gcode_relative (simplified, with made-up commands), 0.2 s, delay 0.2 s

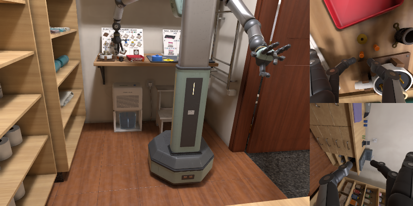R -694 -149 1046, -92 25 -30, -32 -6 95, 44, tips 0 -31 145, 23 102 129, 0 30 147, -23 102 129. L 557 530 917, 0 -1 -100, -97 26 0, 26, tips 0 23 145, 23 -102 129, 0 -21 147, -23 -99 132. Base. Camera -1508 470 1220, 92 -14 -37, -14 -99 4

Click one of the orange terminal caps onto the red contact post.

T1 G91 G1 X0.0 Y0.0 Z0.0 A0.0 B0.0 C0.0 S44.1
T2 G91 G1 X-0.1 Y-0.4 Z-15.3 A0.0 B0.0 C0.0 S15.8
T2 M100 (thumb) 0.0 -4.5 0.0
T2 M100 (middle) 0.0 4.2 -0.1
T2 M100 (ring) 0.0 0.1 1.1
